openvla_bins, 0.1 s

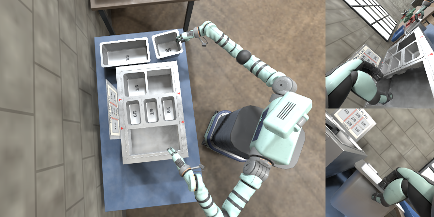R 102 -427 1275, -52 19 83, -84 3 -53, 0, tips 11 31 104, 16 43 105, 4 44 105. L 56 237 1064, -25 -15 96, 61 75 27, 38, tips 13 -14 104, 18 -64 105, 3 -64 105. Base. Camera 1349, 0 -14 -99

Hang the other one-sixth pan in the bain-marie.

128 126 112 128 128 128 0 128 128 128 128 128 128 128 128 128 128 128 128 128 128 128 120 128 128 128 128 128 128 128 128 128 128 128 128
